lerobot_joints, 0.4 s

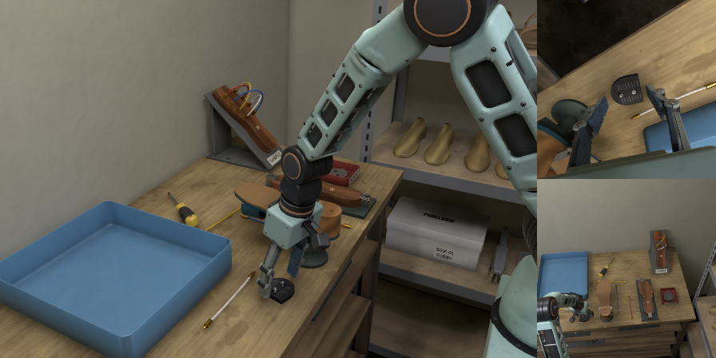R joints -16 29 -22 123 24 20 -11, 485 -39 32, 20 -5 -98, 23 97 -1, 78. Torso joints 360. Base. Camera 127 677 657, 42 -79 -45, -88 -47 0
{"j1.pos": -15.8, "j2.pos": 28.7, "j3.pos": -22.3, "j4.pos": 122.7, "j5.pos": 23.6, "j6.pos": 20.3, "j7.pos": -10.9, "grip.pos": 56, "t1.pos": 360.0, "forward.pos": 0.0, "left.pos": 0.0, "turn_left.pos": 0.0}

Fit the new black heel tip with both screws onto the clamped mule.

{"j1.pos": -15.1, "j2.pos": 29.5, "j3.pos": -21.4, "j4.pos": 122.7, "j5.pos": 24.3, "j6.pos": 19.3, "j7.pos": -11.5, "grip.pos": 56, "t1.pos": 360.1, "forward.pos": 0.0, "left.pos": 0.0, "turn_left.pos": 0.0}
